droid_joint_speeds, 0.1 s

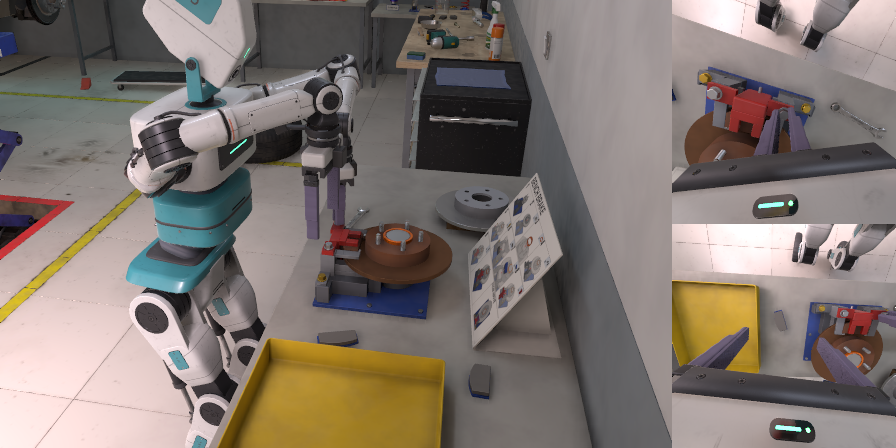R joints 133 44 -112 94 -59 97 -134, 447 -242 308, 0 0 -100, 0 100 0, 128. L joints 110 27 -105 111 -75 78 -69, 389 76 141, 0 0 -100, -51 86 0, 16. Torso joints 357. Base. Camera 797 -1351 909, -25 85 -47, 96 28 0

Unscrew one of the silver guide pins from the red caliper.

[0.01, 0.00, 0.00, -0.02, 0.01, 0.02, -0.01, 0.00, 0.24, -0.08, -0.24, -0.01, 0.18, -0.19, 2.13, 1.00, -0.007, 0.000, 0.000, 0.00]
